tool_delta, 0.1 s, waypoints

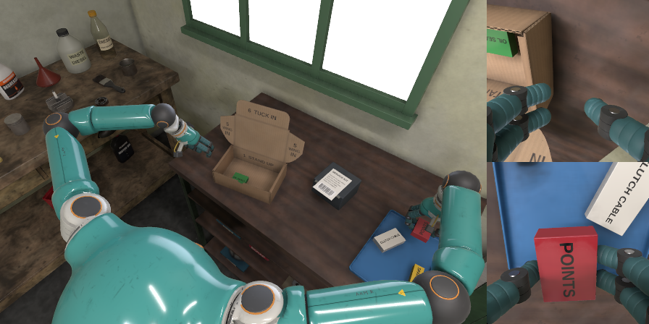R 500 833 450, 5 100 7, -79 0 61, 40, tips 0 -29 145, 12 28 146, -12 28 147. L -175 802 759, 37 90 22, -86 24 45, 27, tips 0 23 145, 12 -22 147, -12 -22 147. Base. Camera 1735, -3 75 66, 100 4 0

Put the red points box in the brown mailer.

R503541468500500500486t500509498i500494498m500493499 L500500500499501500501t500500500i500500500m500500500 B501500500
